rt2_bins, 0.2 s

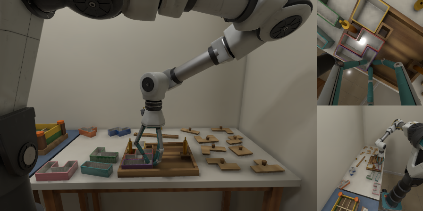R 239 -320 39, -1 4 -100, -13 -99 -4, 18, tips 0 -16 199, 12 9 198, -12 9 199. Base. Camera -281 -266 382, 96 -15 -24, -16 -99 -1

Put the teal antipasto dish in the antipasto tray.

0 128 128 128 128 128 128 212 128 128 129 129 128 129 127 128 129 128 128 128
